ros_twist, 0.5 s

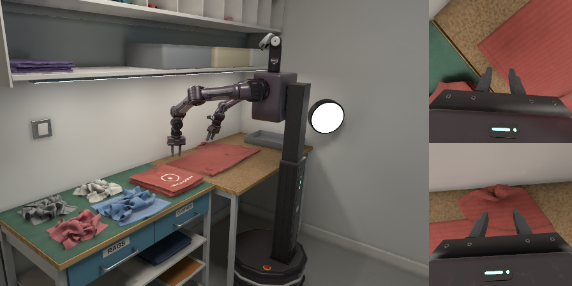R 630 -238 866, 41 -3 -91, -7 -100 0, 49. L 571 255 876, 8 -7 -99, -68 -73 0, 32. Base. Camera -633 1777 1517, 50 -82 -28, -85 -52 3

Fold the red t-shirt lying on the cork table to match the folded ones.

right_twist: {linear: {x: 0.029, y: -0.004, z: -0.011}, angular: {x: 0.00, y: -0.05, z: 0.00}}
right_gripper: {position: 0.049}
left_twist: {linear: {x: 0.038, y: 0.006, z: -0.017}, angular: {x: 0.06, y: 0.04, z: -0.63}}
left_gripper: {position: 0.032}
cmd_vel: {linear: {x: 0.000, y: 0.000}, angular: {z: 0.000}}
